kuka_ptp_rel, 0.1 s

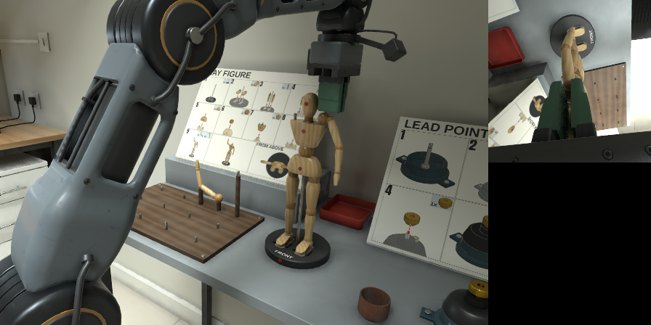R joints 6 22 59 0 99 -99, 533 -47 303, 0 0 -100, -100 -5 0, 6. Torso joints 328. Base. Camera -28 -338 387, 72 63 -31, 67 -75 3

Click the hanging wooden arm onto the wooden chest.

PTP_REL {A1 0.00, A2 -0.12, A3 0.43, A4 0.00, A5 -0.32, A6 0.00}
GRIP(8.0)
